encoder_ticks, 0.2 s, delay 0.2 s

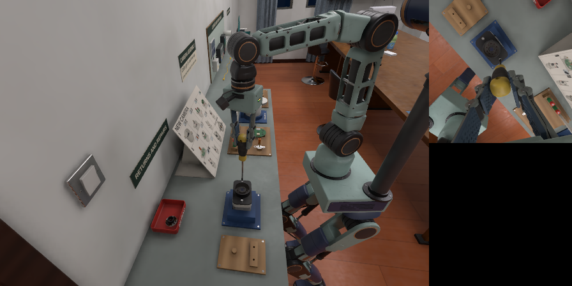R joints -17 -1 -2 97 0 85 134, 393 96 303, -1 0 -100, 87 -49 -1, 31. Torso joints 306. Base. Camera 438 657 731, 7 -79 -61, -100 -3 -7
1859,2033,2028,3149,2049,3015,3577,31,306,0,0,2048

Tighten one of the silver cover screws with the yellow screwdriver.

1859,2042,2025,3137,2048,3019,2996,0,306,0,0,2048
